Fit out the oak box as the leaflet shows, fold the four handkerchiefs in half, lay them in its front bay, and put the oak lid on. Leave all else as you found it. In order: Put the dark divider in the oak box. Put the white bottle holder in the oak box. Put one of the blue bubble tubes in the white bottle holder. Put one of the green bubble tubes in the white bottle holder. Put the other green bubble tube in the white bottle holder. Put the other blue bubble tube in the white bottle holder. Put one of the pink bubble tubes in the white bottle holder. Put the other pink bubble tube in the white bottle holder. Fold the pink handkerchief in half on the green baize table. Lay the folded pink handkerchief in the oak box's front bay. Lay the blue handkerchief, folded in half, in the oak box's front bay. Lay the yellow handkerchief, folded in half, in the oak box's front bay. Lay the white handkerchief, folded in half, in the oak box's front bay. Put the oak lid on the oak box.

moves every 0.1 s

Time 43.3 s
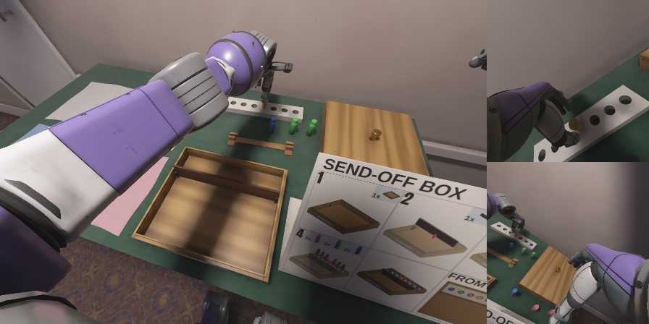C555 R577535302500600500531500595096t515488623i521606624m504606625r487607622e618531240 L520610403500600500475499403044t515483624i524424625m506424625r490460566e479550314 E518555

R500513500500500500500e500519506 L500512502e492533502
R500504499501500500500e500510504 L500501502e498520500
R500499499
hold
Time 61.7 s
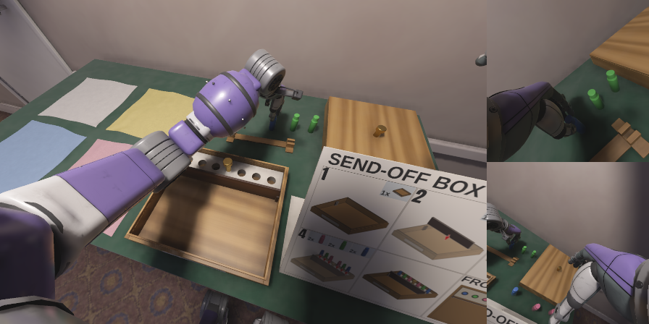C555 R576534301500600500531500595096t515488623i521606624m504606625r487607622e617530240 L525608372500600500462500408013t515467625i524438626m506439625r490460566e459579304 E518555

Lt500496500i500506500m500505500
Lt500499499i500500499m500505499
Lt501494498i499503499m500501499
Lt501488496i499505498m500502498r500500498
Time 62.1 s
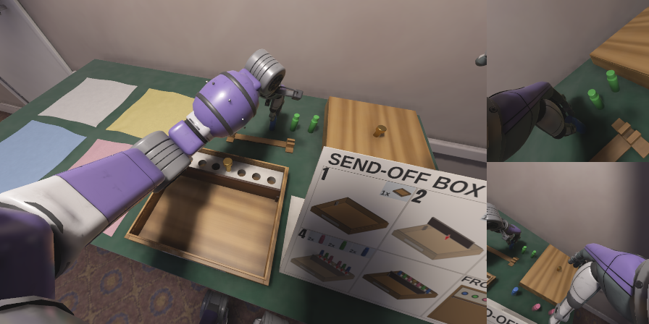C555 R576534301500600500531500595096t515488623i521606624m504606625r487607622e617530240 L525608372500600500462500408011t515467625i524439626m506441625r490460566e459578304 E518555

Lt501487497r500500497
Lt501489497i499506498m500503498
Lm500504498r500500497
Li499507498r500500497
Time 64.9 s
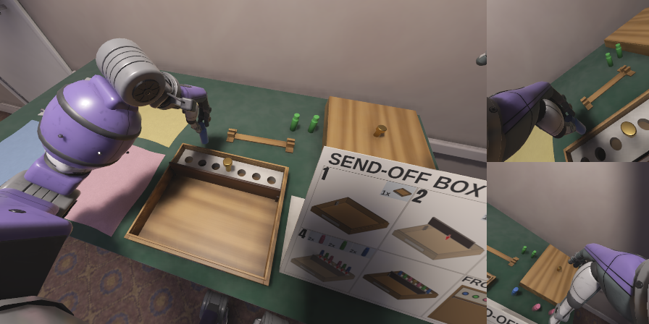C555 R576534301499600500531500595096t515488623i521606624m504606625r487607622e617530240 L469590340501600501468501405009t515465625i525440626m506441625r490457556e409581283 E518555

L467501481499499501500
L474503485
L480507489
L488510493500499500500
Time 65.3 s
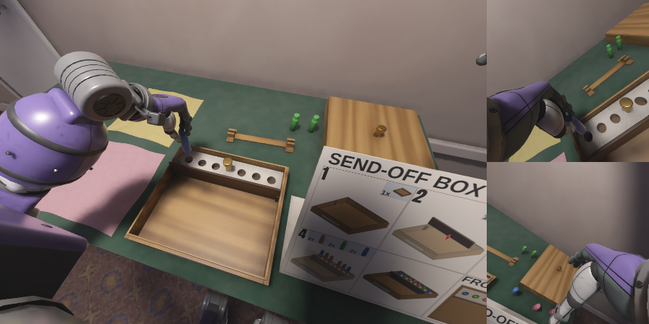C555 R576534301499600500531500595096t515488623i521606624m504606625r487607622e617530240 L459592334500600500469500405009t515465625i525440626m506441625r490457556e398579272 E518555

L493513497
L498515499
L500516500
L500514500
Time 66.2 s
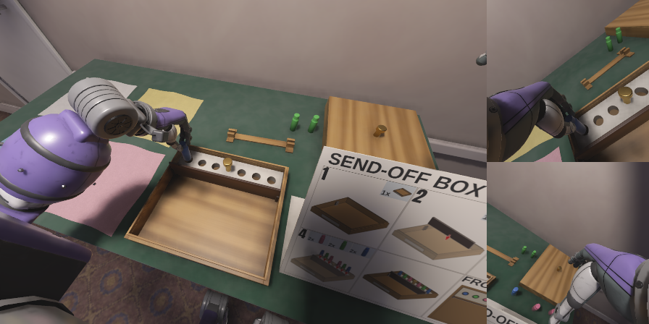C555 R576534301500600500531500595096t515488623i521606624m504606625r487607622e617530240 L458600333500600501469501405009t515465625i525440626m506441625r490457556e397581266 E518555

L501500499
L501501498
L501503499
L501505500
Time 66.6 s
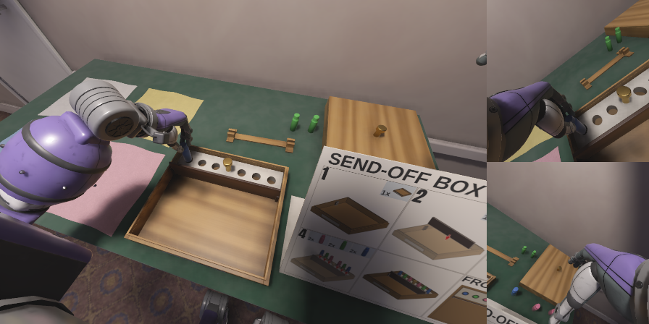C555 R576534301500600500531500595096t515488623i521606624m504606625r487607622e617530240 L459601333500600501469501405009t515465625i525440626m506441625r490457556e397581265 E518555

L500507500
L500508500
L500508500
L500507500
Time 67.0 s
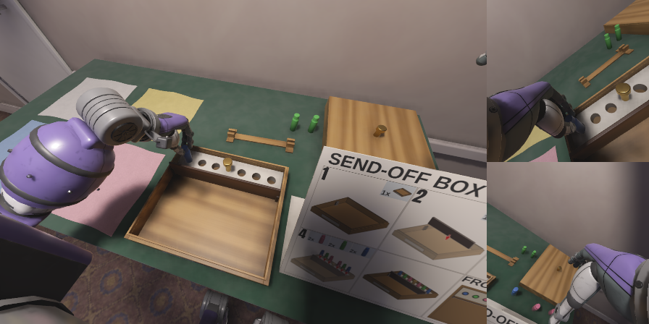C555 R576534301500600500531500595096t515488623i521606624m504606625r487607622e617530240 L459603333500600501469501405009t515465625i525440626m506441625r490457556e398582264 E518555

L500507500
L500506500
L500504500i498509497
hold
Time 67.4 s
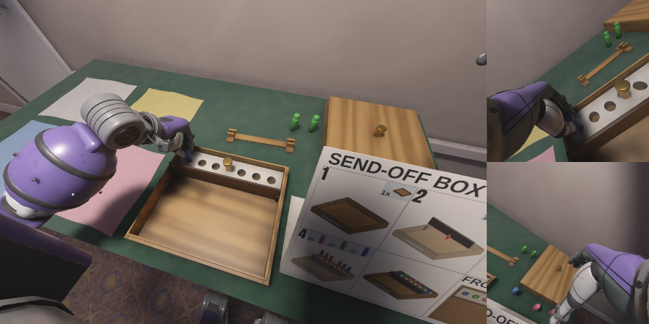C555 R576534301500600500531500595096t515488623i521606624m504606625r487607622e617530240 L459606333500600501469501405009t515465625i524440626m506441625r490457556e398583263 E518555

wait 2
Lt501494498i499505498m500502499
Lt500499500i500501500m500501500
Lt500501500i500499500m500499500
Lt500501500i500498500m500498500
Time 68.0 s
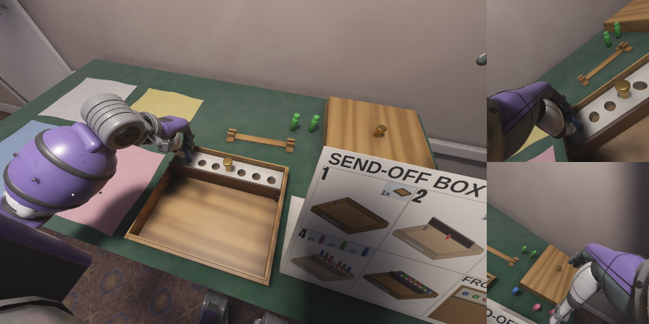C555 R576534301500600500531500595096t515488623i521606624m504606625r487607622e617530240 L459606333500600501469501405012t515467625i525439626m506440625r490457556e398583263 E518555

Lt500502500i500497500m500497500
Lt500502500i500497500m500497500
Lt500508500i499493500m500492500r500501504
Lt500508499i499493499m500492500r500501505
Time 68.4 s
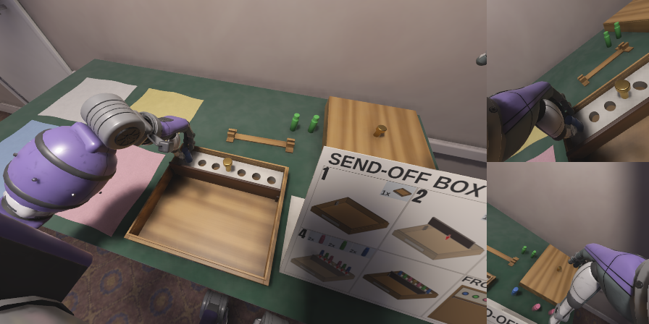C555 R576534301500600500531500595096t515488623i521606624m504606625r487607622e617530240 L459606333500600501469501405023t515472625i524433626m506434625r490458558e398583263 E518555

Lr500501506
Lr500501506
Lr500501505
hold
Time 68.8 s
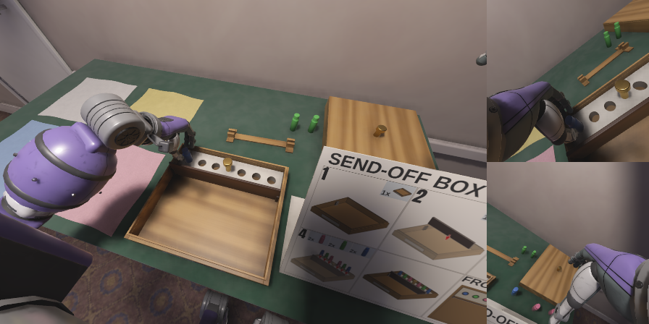C555 R576534301500600500531500595096t515488623i521606624m504606625r487607622e617530240 L459606333500600501469501405031t515476624i524430625m506430625r490459565e398583263 E518555

hold
Lr500500501
hold
Li500501500
hold
L500497500t500501500i500499500m500499500
L500490500
L500483500
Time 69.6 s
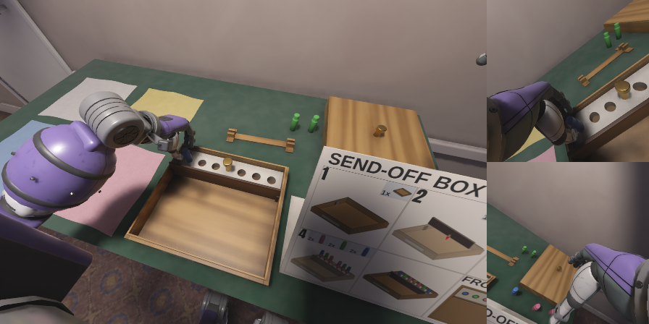C555 R576534301500600500531500595096t515488623i521606624m504606625r487607622e617530240 L459604333500600501469501405032t514477624i524429625m506430625r490460566e398583263 E518555

L500479500
L504480502
L510483505500501500500
L519488509
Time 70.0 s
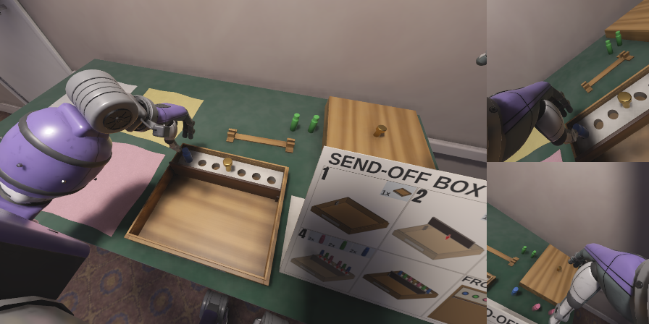C555 R576534301500600500531500595096t515488623i521606624m504606625r487607622e617530240 L461596334500600501469501405033t514477624i524429625m506429625r490460566e399581270 E518555

L528494513499502500500
L536498516499503500500
L540501518500503500500
L542501519501503500500
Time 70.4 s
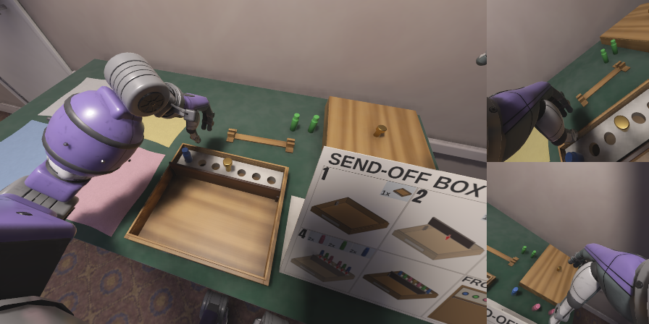C555 R576534301500600500531500595096t515488623i521606624m504606625r487607622e617530240 L475595340500600500465500406033t514477624i524429625m506429625r490460566e411583283 E518555

L543501519501503500500
L544500519500503499500
L543500519500503499500
L544500520500503499500
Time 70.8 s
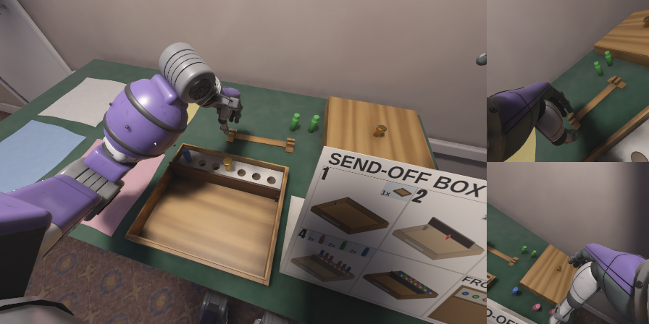C555 R576534301500600500531500595096t515488623i521606624m504606625r487607622e617530240 L493595348500600499461499408033t514477624i524429625m506429625r490460566e427584293 E518555

L543501520501503500500
L544501520501503500500
L544501519500503500500
L543501519500503499500
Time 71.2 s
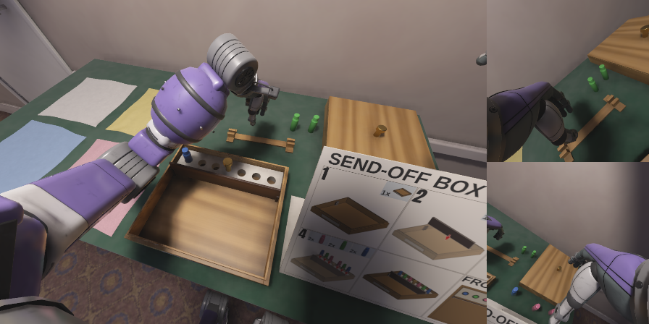C555 R576534301500600500531500595096t515488623i521606624m504606625r487607622e617530240 L511595357499600499457499410033t514477624i524429625m506429625r490460566e444582301 E518555

L542501519501503499500
L542500520501503499500
L543500520501503499500
L540501518501503500500
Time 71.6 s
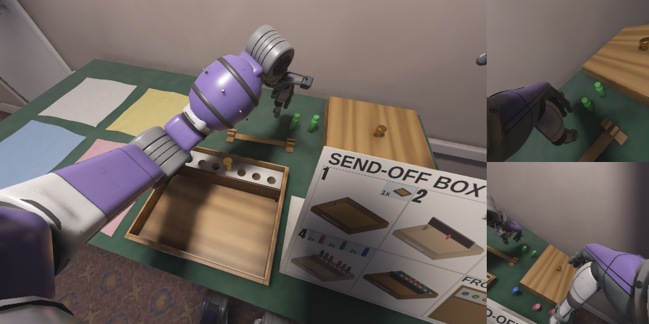C555 R576534301500600500531500595096t515488623i521606624m504606625r487607622e617530240 L529595365500600499453499412033t514477624i524429625m506429625r490460566e460576306 E518555

L537501516500502500500
L529505513500502499500
L520512510
L511518506
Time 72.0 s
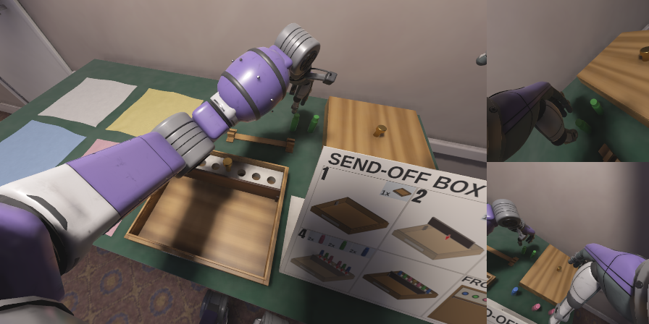C555 R576534301500600500531500595096t515488623i521606624m504606625r487607622e617530240 L542598371500600499451499413033t514477624i524429625m506429625r490460566e472570307 E518555

L504519502
L501518500
L499516500
L499513500
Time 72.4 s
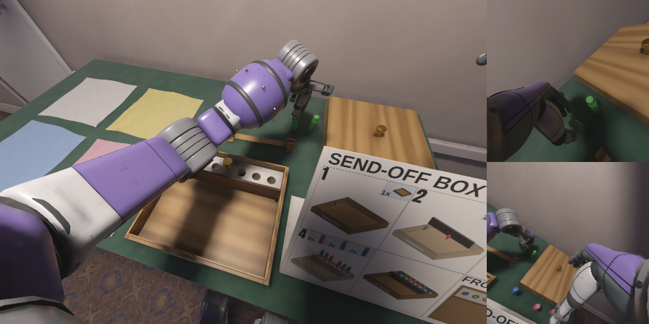C555 R576534301500600500531500595096t515488623i521606624m504606625r487607622e617530240 L543605371500600500451500413033t514477624i524429625m506429625r490460566e473572305 E518555

L499511500
L500507500
L500504500
hold
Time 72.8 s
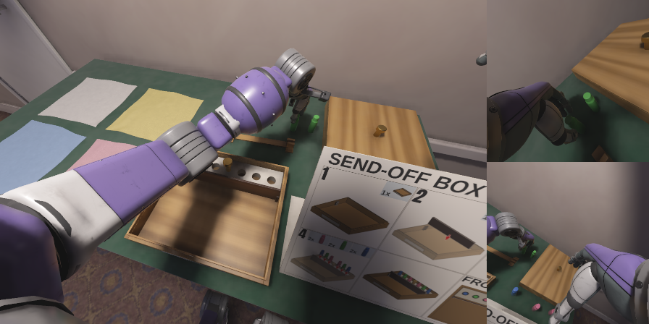C555 R576534301500600500531500595096t515488623i521606624m504606625r487607622e617530240 L543608371500600500451500413033t514477624i524429625m506429625r490460566e473573305 E518555

hold
hold
Lt501496500i500504500m500505500
hold
Lt500496500i500504500m500505500
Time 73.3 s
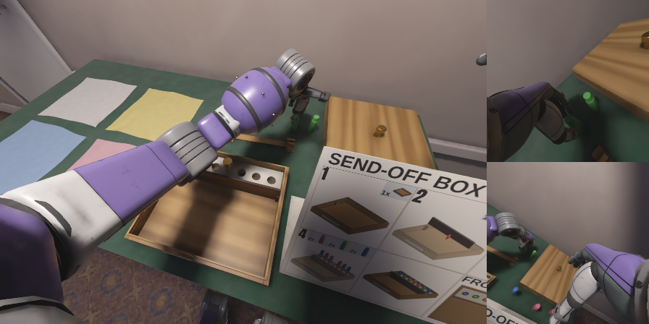C555 R576534301500600500531500595096t515488623i521606624m504606625r487607622e617530240 L543608371500600500451500413026t515474624i524432625m506434625r490460566e473573305 E518555

Lt500497500i500504500m500505500
Lt500497500i500504500m500505500
Lt500497500i500504500m500505500
Lt500497500i500504500m500505500
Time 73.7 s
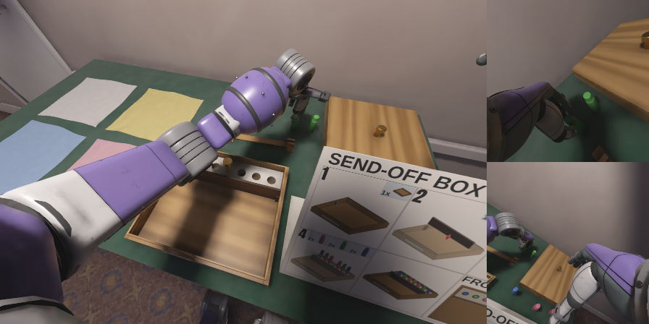C555 R576534301500600500531500595096t515488623i521606624m504606625r487607622e617530240 L543608371500600500451500413017t515471624i524437625m506439625r490460566e473573305 E518555

Lt500497500i500504500m500505500
Lt500497500i500504500m500505500
Lt500496500i500504500m500506499
Lt500501500i500505500m500500499
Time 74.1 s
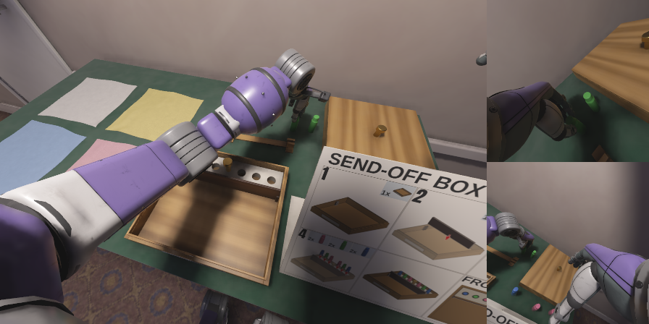C555 R576534301500600500531500595096t515488623i521606624m504606625r487607622e617530240 L543608371500600500451500413012t515469625i524441626m506444626r490460566e473573305 E518555

Lt500497500i500501500m500502499
Lt500492498i499502499m500503499r500500498
Lt501490497m500505498r500500497
hold
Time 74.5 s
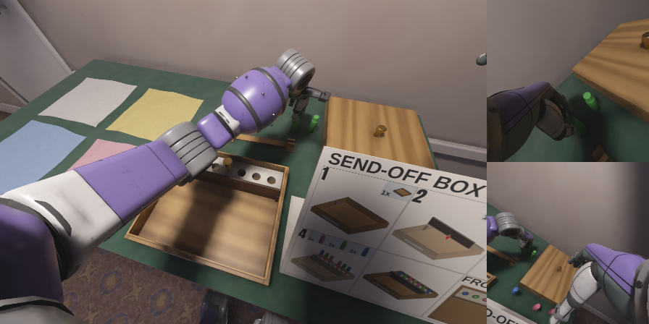C555 R576534301500600500531500595096t515488623i521606624m504606625r487607622e617530240 L543608371500600500451500413010t515468624i524441626m507444625r490459564e473573305 E518555

Lt501493498i499503499r500500497
Lt500493498r500500497
hold
Lr500500497
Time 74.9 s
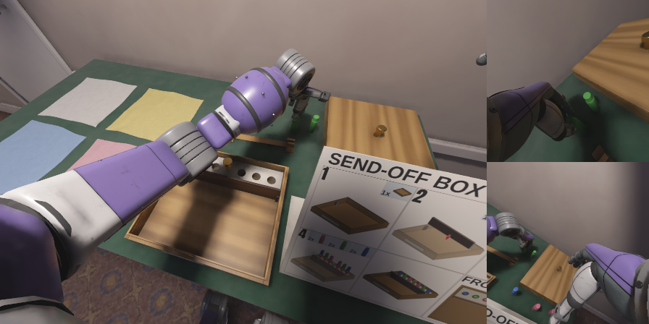C555 R576534301500600500531500595096t515488623i521606624m504606625r487607622e617530240 L543608371500600500451500413010t516468624i523440626m507444625r490459561e473573305 E518555

L500496500
L500490500
L500482500r500499498
L500477500
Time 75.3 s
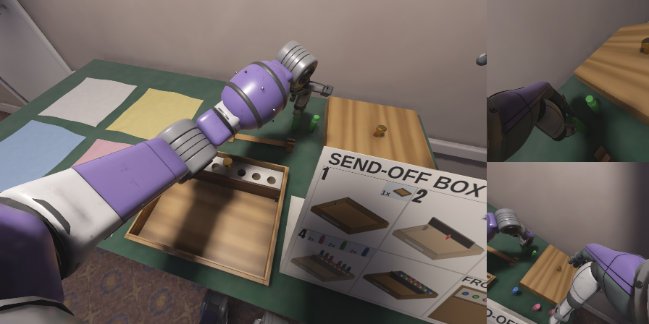C555 R576534301500600500531500595096t515488623i521606624m504606625r487607622e617530240 L543603371500600500451500413010t516468624i523440626m507444625r490459558e473572305 E518555

L500475500
L500475500t499493498r500499499
L500474500e499487507
L498474499
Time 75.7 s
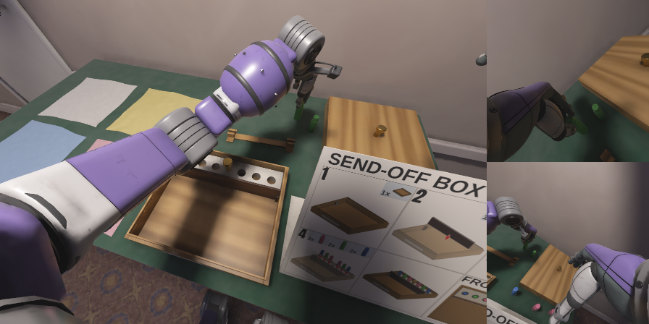C555 R576534301500600500531500595096t515488623i521606624m504606625r487607622e617530240 L543592371500600500451500413010t515468624i523440626m507444625r490458557e473568308 E518555

L491480495
L482488489500499500500
L471494485500498500500
L464497481500497500500t500492498i500504498e462512500
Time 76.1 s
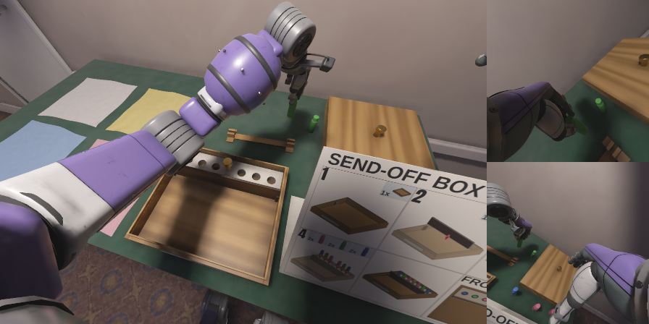C555 R576534301500600500531500595096t515488623i521606624m504606625r487607622e617530240 L534588366501600500452501412010t515468624i523441625m507444625r490458557e466570308 E518555

L460500478499497501500t500491498i499505498m499505498r499499499e456511499
L457501476499497501500t500490497m499506497e458513495
L458500477499496500500e462514491
L457499477499496500500
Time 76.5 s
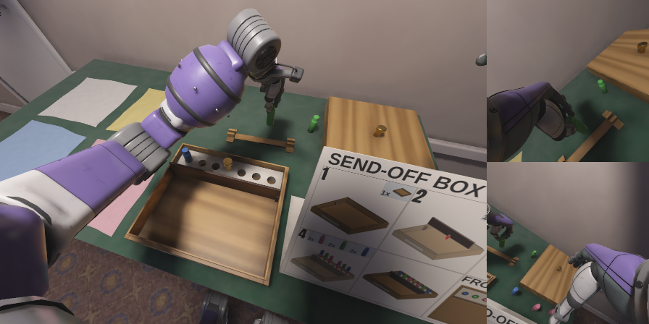C555 R576534301499600500531500595096t515488623i521606624m504606625r487607622e617530240 L517587357501600501457501410010t515467624i523441625m506445625r489457556e449575306 E518555

L457500476499497501500m500505498
L457500476499497501500
L456500477500496500500
L457500477499496500500
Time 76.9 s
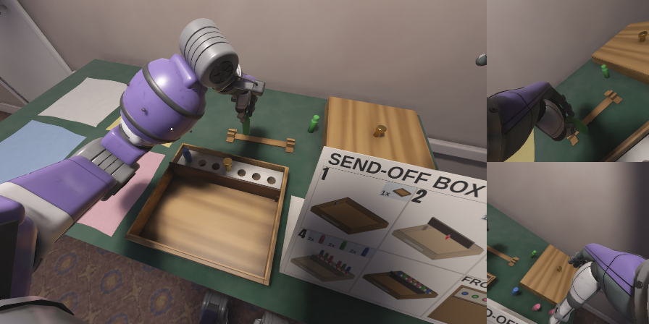C555 R576534301499600500531500595096t515488623i521606624m504606625r487607622e617530240 L498587347500600501462501408010t515467624i523441625m506445625r489457556e433580300 E518555

L457500477499497501500
L458499477499497501500
L459499478500497500500
L459500478500497500500
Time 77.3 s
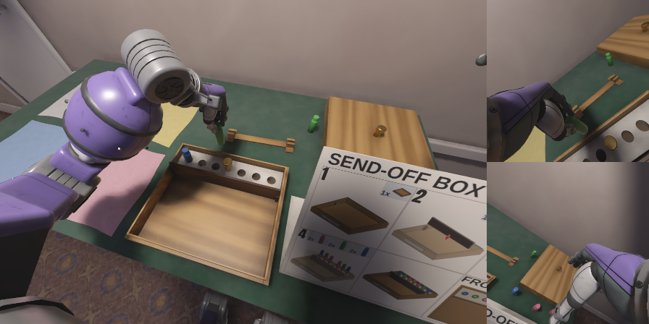C555 R576534301499600500531500595096t515488623i521606624m504606625r487607622e617530240 L481587337500600501466501406010t515467624i523441625m506445625r489457556e416580291 E518555

L465501481499497500500
L472501484499497501500
L480505489t499492498i500504499
L487510494t499494498m500504498
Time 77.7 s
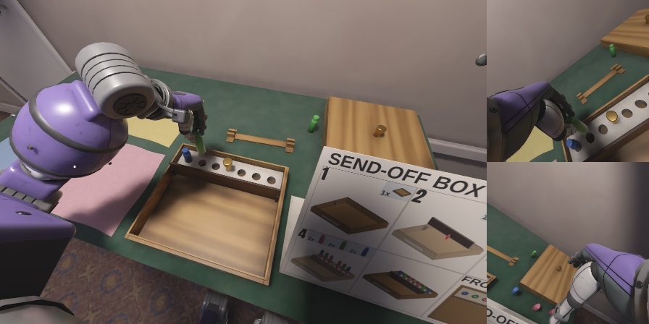C555 R576534301499600500531500595096t515488623i521606624m504606625r487607622e617530240 L470588331500600500469500405010t515468624i524441625m506445625r489457556e404578281 E518555

L494514497
L498516499i499503499
L499516500
L500516500
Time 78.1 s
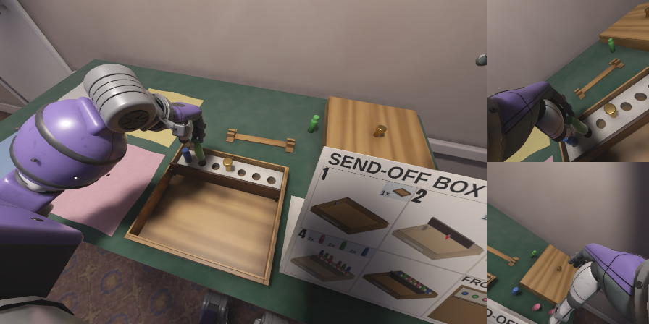C555 R576534301500600500531500595096t515488623i521606624m504606625r487607622e617530240 L469595330499600500469500405010t515468624i524441625m506445625r489457556e401579276 E518555

L500515500
L501514500
L500510500t500492498
Li500504499
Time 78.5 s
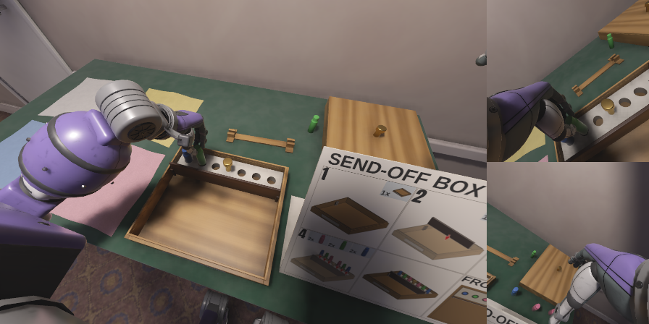C555 R576534301500600500531500595096t515488623i521606624m504606625r487607622e617530240 L469600330499600500469500405010t515468624i524441625m506445625r489457556e401581273 E518555

hold
hold
L500500499502500501500m500505498
L500500499504500501500
